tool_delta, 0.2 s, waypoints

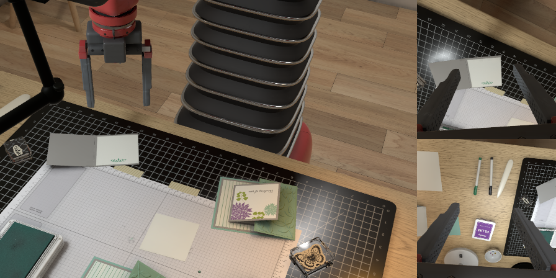R -420 399 794, 0 100 0, 93 0 -38, 80. L -127 602 730, -2 100 -2, 99 2 11, 80. Camera 689, 3 69 73, 100 -4 0

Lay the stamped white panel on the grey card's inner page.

R500500500500500500500 L506504482499500500500
